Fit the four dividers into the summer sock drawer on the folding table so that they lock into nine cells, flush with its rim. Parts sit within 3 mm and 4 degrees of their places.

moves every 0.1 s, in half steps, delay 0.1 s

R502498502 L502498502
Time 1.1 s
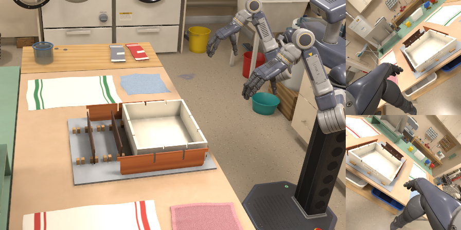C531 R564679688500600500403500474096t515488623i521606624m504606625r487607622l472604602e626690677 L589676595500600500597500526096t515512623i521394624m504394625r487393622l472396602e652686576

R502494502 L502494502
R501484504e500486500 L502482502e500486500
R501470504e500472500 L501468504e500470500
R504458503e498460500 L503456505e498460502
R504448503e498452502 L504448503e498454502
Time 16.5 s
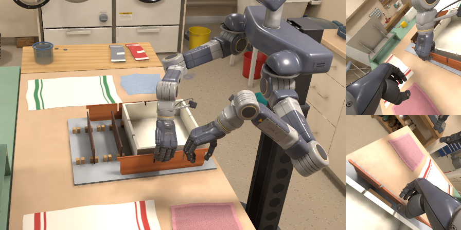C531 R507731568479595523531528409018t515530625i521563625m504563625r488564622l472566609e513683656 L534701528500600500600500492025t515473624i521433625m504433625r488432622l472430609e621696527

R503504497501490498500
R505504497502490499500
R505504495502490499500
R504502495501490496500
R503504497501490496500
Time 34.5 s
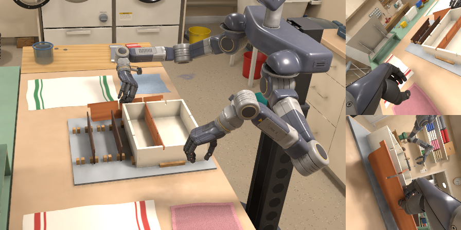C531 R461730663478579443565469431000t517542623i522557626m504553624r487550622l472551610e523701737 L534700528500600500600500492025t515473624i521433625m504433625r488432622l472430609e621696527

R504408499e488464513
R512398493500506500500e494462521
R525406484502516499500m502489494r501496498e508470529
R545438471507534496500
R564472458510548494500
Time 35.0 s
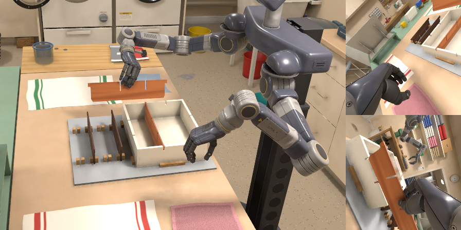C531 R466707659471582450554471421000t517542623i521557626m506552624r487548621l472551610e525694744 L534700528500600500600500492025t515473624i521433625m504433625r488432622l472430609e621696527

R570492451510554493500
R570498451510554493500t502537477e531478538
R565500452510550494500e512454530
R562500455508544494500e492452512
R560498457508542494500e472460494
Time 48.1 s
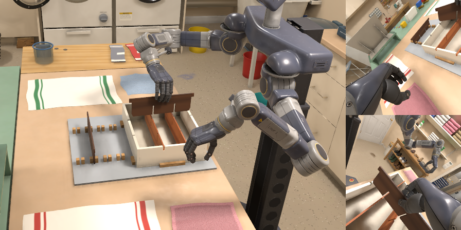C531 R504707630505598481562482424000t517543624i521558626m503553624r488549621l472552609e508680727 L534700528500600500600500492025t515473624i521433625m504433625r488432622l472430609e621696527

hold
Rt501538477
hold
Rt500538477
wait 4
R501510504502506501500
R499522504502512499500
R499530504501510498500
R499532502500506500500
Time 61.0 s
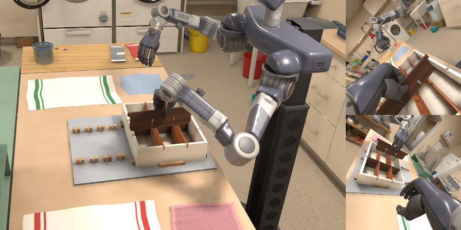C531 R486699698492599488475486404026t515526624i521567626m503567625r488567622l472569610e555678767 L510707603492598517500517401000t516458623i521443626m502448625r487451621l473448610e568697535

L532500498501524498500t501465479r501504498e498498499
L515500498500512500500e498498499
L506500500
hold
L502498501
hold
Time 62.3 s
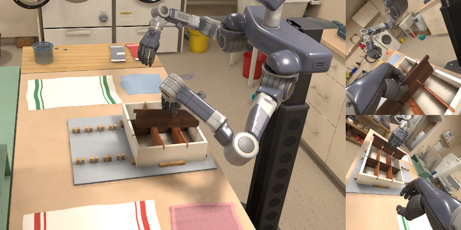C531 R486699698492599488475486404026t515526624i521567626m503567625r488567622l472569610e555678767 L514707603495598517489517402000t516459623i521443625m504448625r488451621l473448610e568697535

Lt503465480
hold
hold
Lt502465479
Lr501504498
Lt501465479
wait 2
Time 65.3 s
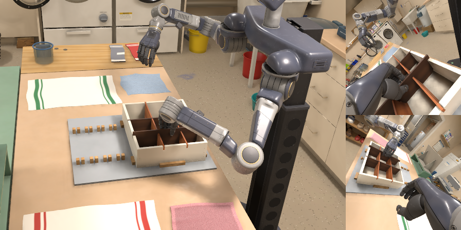C531 R486699698492599488475486404026t515526624i521567626m503567625r488567622l472569610e555678767 L513730603498599516498516401000t516458623i521443625m502448624r488451621l473448610e575708538

L502514499
L502510501
L502506501
hold
hold
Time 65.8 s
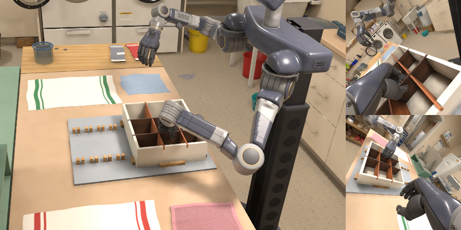C531 R486699698492599488475486404026t515526624i521567626m503567625r488567622l472569610e555678767 L513732603498599516498516401000t517459623i521443625m502448624r488451621l473448610e576710539

Lt502481492i499514494m501506497r500502499
Lt501500500i500501500m500501500r500501500
Lt500501500i500499500m500498500r500498500l500498500
Lt499502500i500497500m500497500r500497500l500497500
Lt499503500i500496500m500496500r500495500l500495500
Lt499508500i500492500m500491500r500488500l500490500
Lt499509500m501491500r500488501
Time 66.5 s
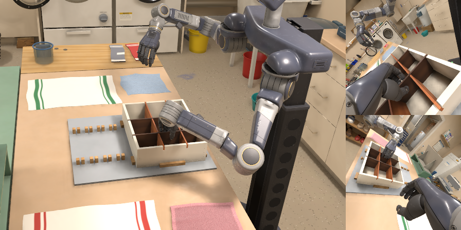C531 R486699698492599488475486404026t515526624i521567626m503567625r488567622l472569610e555678767 L513732603498599516498516401009t516464624i522438626m502442625r488445621l473442610e576710539

Li499498499m500493500r500495500l500493500
Lm501497501r500496500l500495500
Li500502500
L502488499m501500500e496490493
L502470499t499500501m501500500r499498501e491482489
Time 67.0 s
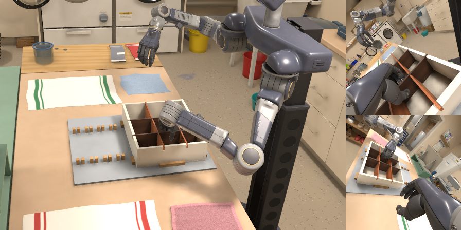C531 R486699698492599488475486404026t515526624i521567626m503567625r488567622l472569610e555678767 L513731603498599516498516401020t516471624i521436625m503436625r488436621l473433610e576709538

L504448493e487474488
L509428484e488466484
L519428462e504468478
L532444432e528478473
L539458413e543484473
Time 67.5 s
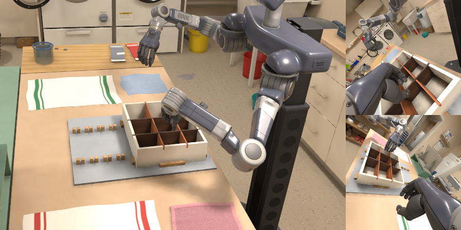C531 R486699698492599488475486404026t515526624i521567626m503567625r488567622l472569610e555678767 L517715595497599516498516401020t515471625i521436626m504435625r487435622l473433610e577702533

L540464409e544484475
L539466411e548470470
L538468417e549456466
L532472432e544450469
L522480452e531460480
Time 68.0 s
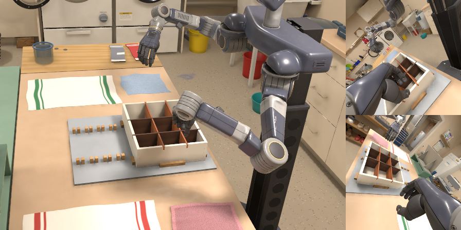C531 R486699698492599488475486404026t515526624i521567626m503567625r488567622l472569610e555678767 L526706572497599517498517401020t515471625i521436626m504435625r487435622l473433610e591693525

L512490472e515478490
L505496489
hold
hold
hold
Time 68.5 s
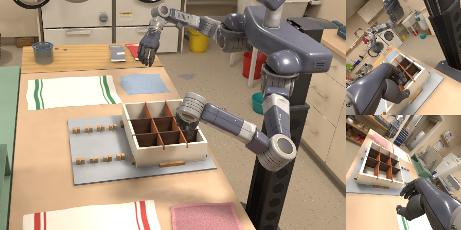C531 R486699698492599488475486404026t515526624i521567626m503567625r488567622l472569610e555678767 L528705568498599516498516401020t515471625i521436626m504435625r487435622l473433610e593690523

L504500501
hold
hold
hold
hold
hold
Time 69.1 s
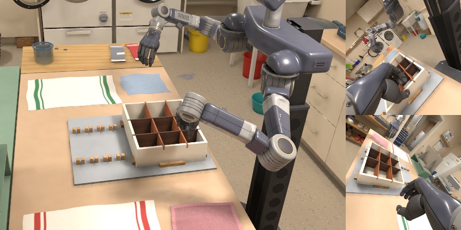C531 R486699698492599488475486404026t515526624i521567626m503567625r488567622l472569610e555678767 L528705568498599516498516401020t515471625i521436626m504435625r487435622l473433610e593690523

hold
hold
hold
hold
hold
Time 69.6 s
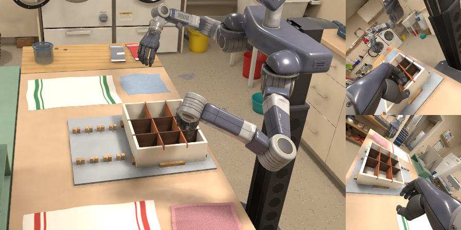C531 R486699698492599488475486404026t515526624i521567626m503567625r488567622l472569610e555678767 L528705568498599516498516401020t515471625i521436626m504435625r487435622l473433610e593690523

done
